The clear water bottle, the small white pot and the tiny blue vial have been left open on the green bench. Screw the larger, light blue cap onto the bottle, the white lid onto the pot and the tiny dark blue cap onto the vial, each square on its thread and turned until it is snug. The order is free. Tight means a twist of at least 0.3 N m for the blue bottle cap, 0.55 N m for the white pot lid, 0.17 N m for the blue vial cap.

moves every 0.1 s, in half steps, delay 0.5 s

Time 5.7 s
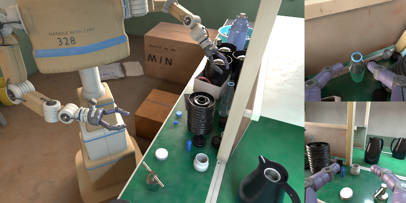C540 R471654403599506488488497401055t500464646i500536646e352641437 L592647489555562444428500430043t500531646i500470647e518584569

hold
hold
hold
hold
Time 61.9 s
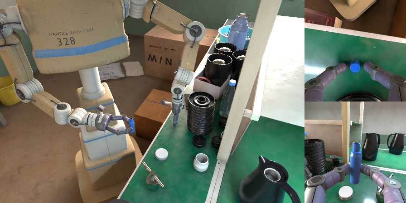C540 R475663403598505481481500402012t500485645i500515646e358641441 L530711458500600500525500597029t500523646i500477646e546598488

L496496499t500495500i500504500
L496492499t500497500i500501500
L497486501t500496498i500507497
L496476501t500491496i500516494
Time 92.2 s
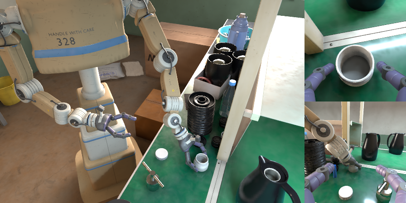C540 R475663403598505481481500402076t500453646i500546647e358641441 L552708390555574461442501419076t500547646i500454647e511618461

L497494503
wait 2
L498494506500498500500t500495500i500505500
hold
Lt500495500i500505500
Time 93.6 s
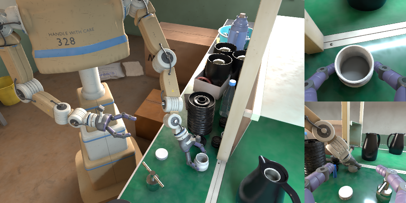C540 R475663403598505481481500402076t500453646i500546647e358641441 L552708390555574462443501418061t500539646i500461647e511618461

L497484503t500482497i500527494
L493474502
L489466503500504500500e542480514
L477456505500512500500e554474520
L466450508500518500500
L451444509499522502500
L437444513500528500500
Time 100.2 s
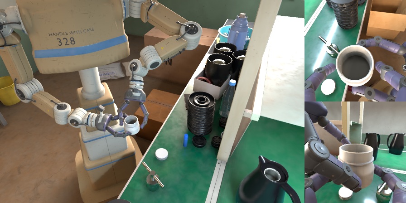C540 R475663403598505481481500402057t500463645i500537646e358641441 L477659404487575435402500520073t500545646i500455647e539591467

L511464504523470512500
L511474497524460516500
L514486490523452520500
Re503498499 L515496486525444521500e484472484
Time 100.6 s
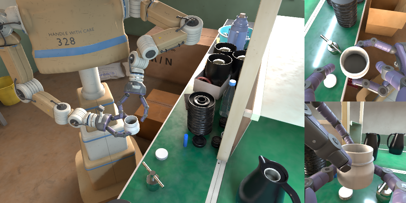C540 R475663403598505481481500402057t500463645i500537646e358641441 L477651407487579440402498519074t500546646i500455646e538582463

Re501498498 L516500484525440521500e481470481
L514498482525438521500e479480480
L515500480523436520500e480480483
L516502482522436518500e478478482
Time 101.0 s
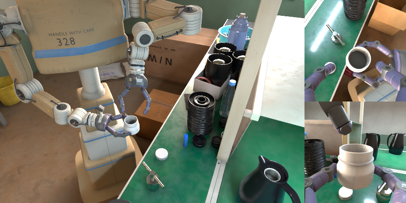C540 R475663403598505481481500402057t500463645i500537646e358641441 L480644408491587452401486493074t500546646i500455646e535570457

L518504483520434515500e478486482
L518508485521434513500e477488482
L521520488519434513500e478500482
L523532493516434509500
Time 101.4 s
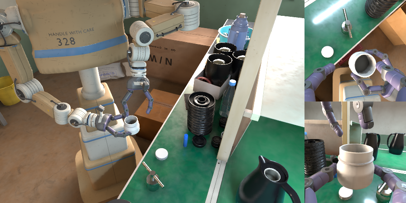C540 R475663403598505481481500402057t500463645i500537646e358641441 L484645405495593464414477454074t500546646i500455646e532566454

L526550498514434509500
L530564504512432508500
L533578509511430506500
L534586511509432505500
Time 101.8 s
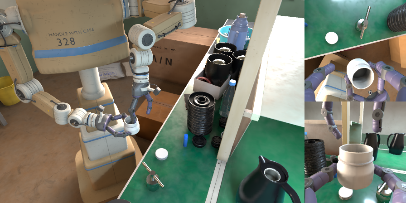C540 R475663403598505481481500402057t500463645i500537646e358642441 L488646401497597477448479417074t500546646i500455646e527562451

L535592514509432505500
L536590512508434503500
L534586513508436501500
L528578511506442502500
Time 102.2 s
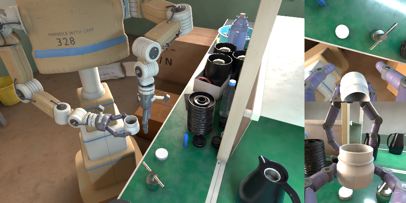C540 R475663403598505481481500402057t500463645i500537646e358641441 L494657400499599488496488401074t500546646i500455646e525569448

L522560509504452501500
L518548508504462499500
L511530506503476499500
L507518504501484498500
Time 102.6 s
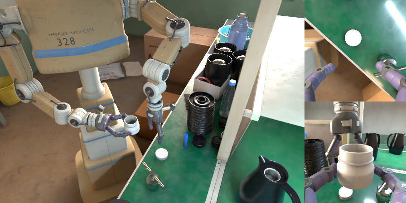C540 R475663403598505481481500402057t500463645i500537646e358641441 L503679403500600496551496414074t500546646i500455646e522586449

L501506503
hold
hold
hold
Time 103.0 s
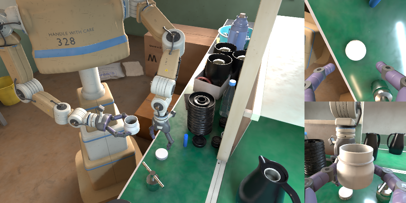C540 R475663403598505481481500402057t500463645i500537646e358641441 L508692405500600500576500435074t500546646i500455646e518594449

L499502502500500500500
L499508502
L497520503
L497530503
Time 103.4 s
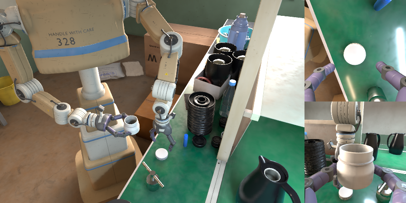C540 R475663403598505481481500402057t500463645i500537646e358641441 L508694405500600500579500438074t500546646i500455646e518595449

L497538503
L497540503
L497538503
L497534503
L499528504
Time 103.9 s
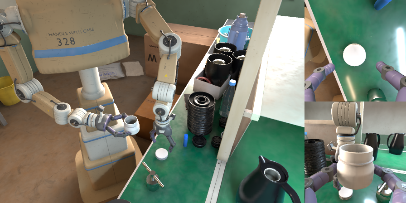C540 R475663403598505481481500402057t500463645i500537646e358641441 L509698405500600500579500438074t500546646i500455646e515598448

L499518502
L497510503
L497504503
L499500504
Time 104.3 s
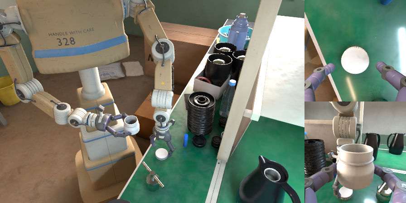C540 R475663403598505481481500402057t500463645i500537646e358641441 L508706405500600500579501438074t500546646i500455646e509602448

hold
hold
hold
hold
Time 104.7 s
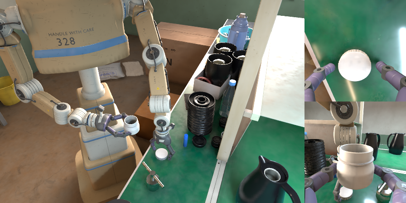C540 R475663403598505481481500402057t500463645i500537646e358641441 L508711405500600500579500438074t500546646i500455646e501606447

L500496506t500495500i500505500
L499494508500498500500
Lt500495500i500505500
Lt500495500i500505500
Lt500495500i500505500
Lt500495500i500505500
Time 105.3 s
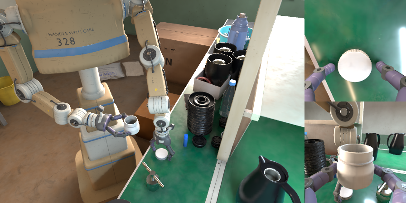C540 R475663403598505481481500402057t500463645i500537646e358641441 L508711404500600500579500438074t500546646i500455646e499607447

Lt500495500i500505500
Lt500499500i500501500
Lt500490498i500516497
Lt500480495i500531492
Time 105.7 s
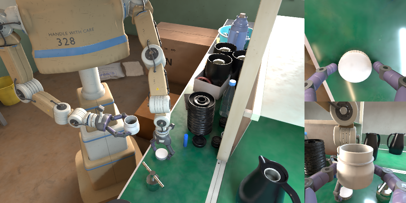C540 R475663403598505481481500402057t500463645i500537646e358641441 L509711405500600500579500439061t500539646i500461646e500607447

L498492506t500473492i500539486
L498484506i500538487
L499474504t500472492i500539486
L499464502500496500500
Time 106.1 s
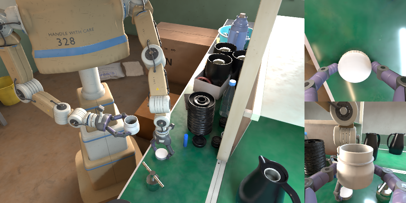C540 R475663403598505481481500402057t500463645i500537646e358641441 L508711405500600500579500439057t500536646i500463647e500607447

L499450502500488500500
L499440504500480500500
L501432504500468500500
L503428505500456500500
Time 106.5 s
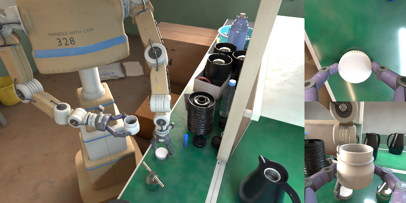C540 R475663403598505481481500402057t500463645i500537646e358641441 L508710405500600500579500439052t500535646i500465646e503606448

L504428506501446503500
L504428506501438503500
L504430506502434501500e523470506
L504428506500430500500e523458499
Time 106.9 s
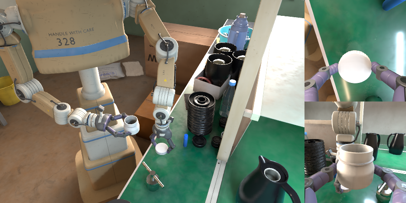C540 R475663403598505481481500402057t500463645i500537646e358641441 L509700405500600500586500448052t500534646i500465646e514600449

L500430506500428500500e520448496
L494432504502428501500e513444494
L485434506502428501500e506442489
L477436505502430501500e501448492
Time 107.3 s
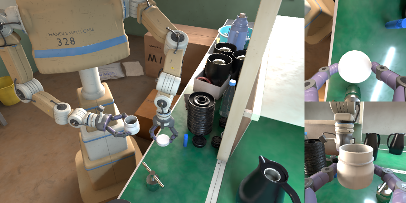C540 R475663403598505481481500402057t500463645i500537646e358641441 L510685406500600500599500486052t500534646i500465646e523594452

L469436505500430500500e496446488
L460440506500430500500e491444489
L456442506502428501500e485440482
L452442505502428501500e480442483
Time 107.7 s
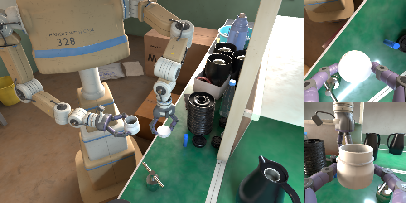C540 R475663403598505481481500402057t500463645i500537646e358641441 L510669406500600500590500543052t500534646i500465646e528581452

L449442502500430500500e475440486
Re500500494 L450450505500436500500e471446486
L451460503501446503500e467454485
L451468496501454503500e463460484
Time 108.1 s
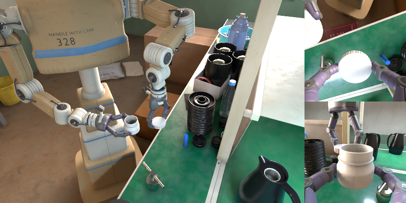C540 R475663403598505481481500402057t500463645i500537646e358641441 L504658407500600499563500578052t500534646i500465646e528572451

L450484492500464500500e458476480
L451494490500476500500e459494478
L455504489e463506479
L460510487499496502500
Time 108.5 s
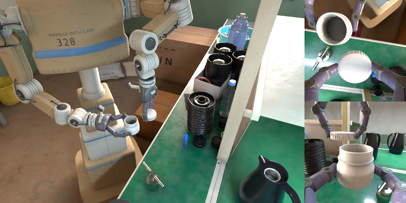C540 R475662403598505481481500402057t500463645i500537646e358641440 L492647407500600500515500599052t500534646i500465646e522557447

L468510489
L473508491
L482506496
L488502498
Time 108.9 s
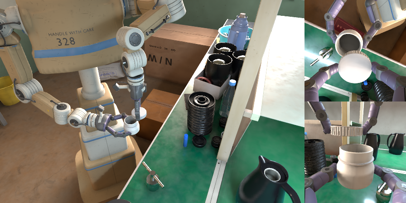C540 R475663403598505481481500402057t500463645i500537646e358641440 L483645405500600500497500600052t500534646i500465646e515554444

hold
hold
hold
hold
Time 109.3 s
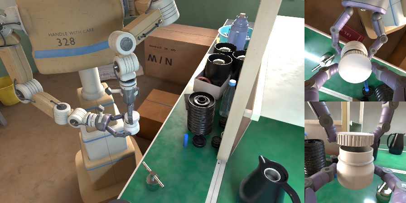C540 R475663403598505481481500402057t500463645i500537646e358641441 L477648403500600500496500600052t500534646i500465646e509556441

hold
L501498504
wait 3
L499500502501500498500
L497502501
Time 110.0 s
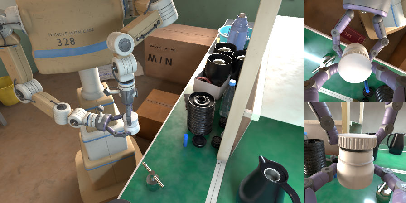C540 R475663403598505481481500402057t500463645i500537646e358641441 L476648402499600500496500600052t500534646i500465646e508557440

L497506501
L499510502
L499512504
L499510504
L499510502
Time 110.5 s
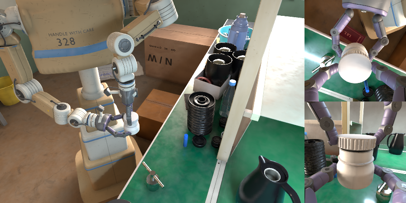C540 R475663403598505481481500402057t500463645i500537646e358641441 L476648402500600500496500600052t500534646i500465646e508557440

L499508502
hold
hold
L499500504
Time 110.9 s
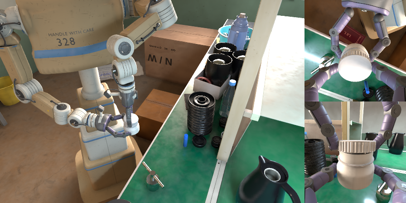C540 R475663403598505481481500402057t500463646i500537646e358641441 L476651402500600500496500600052t500534646i500465646e508559440

hold
L497500503
hold
L497504501
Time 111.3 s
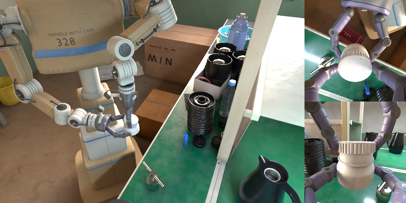C540 R475663402598506481481500402057t500464646i500537646e358641441 L476651402500600500496500600052t500534646i500465646e508559440

hold
L499502504
hold
hold
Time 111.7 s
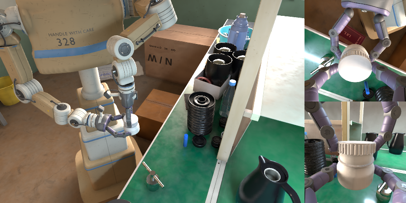C540 R475663403598505481481500402057t500463646i500537646e358641441 L476651402500600500496500600052t500534646i500465646e508559440

hold
L499502502500510500500t500471491i500542485
L499502502500524500500
L499500504500546500500
L499500504500568500500e492486499
L499500504500588500500
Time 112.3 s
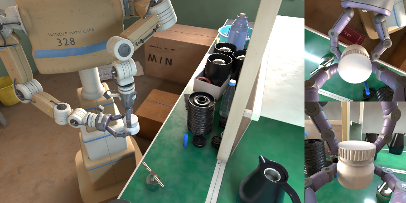C540 R475663403598505481481500402057t500463646i500537646e358641441 L476652402500600500496500600052t500534646i500465646e507560439

L499500504500600500500
L501502503500608500500
L501502503500606500500e484478499
L499500502500606500500
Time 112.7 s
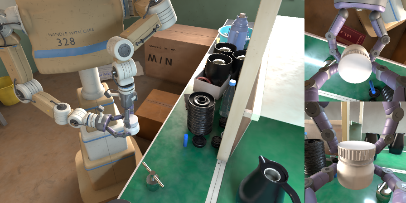C540 R475663402598505481481500402057t500463646i500537646e358641441 L476652402500600500513500599052t500534646i500465646e507559440

L499500504500604500500
L499500504500606500500e490494499
L499500502500608500500
L499500502500608500500e495506496
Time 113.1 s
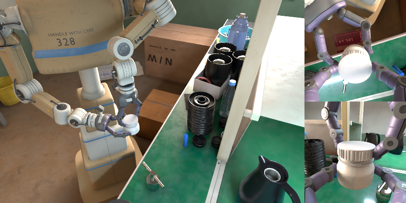C540 R475663402598505481481500402057t500464646i500537646e358641441 L476652402500600500573500569052t500534646i500465646e506555440

L499500502500606500500
L499500502500604500500e497506497
L499500504500608500500e499508497
L499500502500606500500
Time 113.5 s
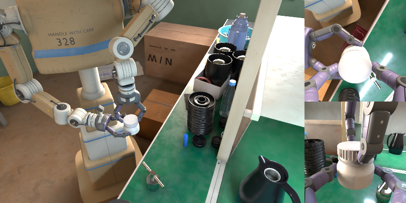C540 R475663403598505481481500402057t500464646i500537646e358641441 L476652402500600500600500499052t500534646i500465646e503550440

L499500502500604500500e496502499
L497498501500604500500e499506497
L497500501500608500500
L499500502500606500500e499506497
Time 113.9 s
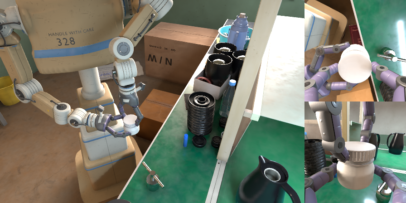C540 R475663402598505481481500402057t500464646i500537646e358641441 L476652402500600500571500430052t500534646i500465646e503550440

L499498504500606500500e503508499
L499498504500608500500e501506498
L499500504500608500500e498502499
L497500501500606500500e498502499
